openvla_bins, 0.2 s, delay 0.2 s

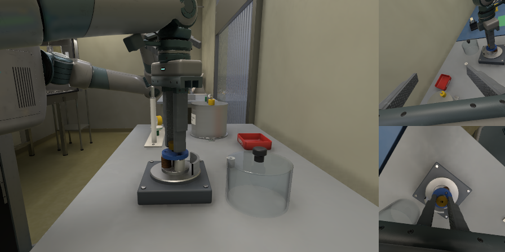R -30 36 464, 0 98 22, -52 -19 83, 29. L -19 -263 766, 68 56 -46, -73 49 -48, 128. Base. Camera 1088, 0 -97 -22

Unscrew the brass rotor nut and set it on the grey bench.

129 128 128 128 209 147 83 128 128 128 128 128 128 255 128 128 128
